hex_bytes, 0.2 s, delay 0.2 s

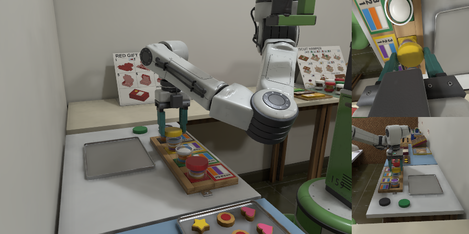R -13 283 788, -1 100 -1, -94 -1 -35, 57. Base. Camera 372, 0 30 96, 100 1 0

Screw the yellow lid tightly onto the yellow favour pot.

8007F78087FF8037E9691800800800
